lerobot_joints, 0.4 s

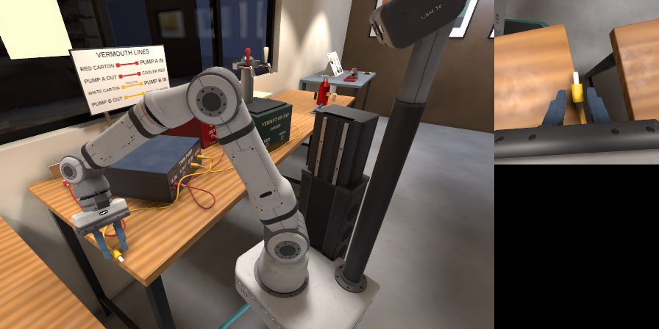R joints 43 19 104 18 73 -150, 424 -251 19, 1 40 -92, 99 15 8, 31. Torso joints 310. Base. Camera 443 285 507, -57 -66 -49, -76 65 0
{"j1.pos": 43.3, "j2.pos": 18.9, "j3.pos": 104.4, "j4.pos": 18.1, "j5.pos": 73.4, "j6.pos": -150.4, "grip.pos": 28, "t1.pos": 310.1, "forward.pos": 0.0, "left.pos": 0.0, "turn_left.pos": 0.0}

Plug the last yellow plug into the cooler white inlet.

{"j1.pos": 43.1, "j2.pos": 19.1, "j3.pos": 105.2, "j4.pos": 18.3, "j5.pos": 72.4, "j6.pos": -150.5, "grip.pos": 28, "t1.pos": 310.1, "forward.pos": 0.0, "left.pos": 0.0, "turn_left.pos": 0.0}
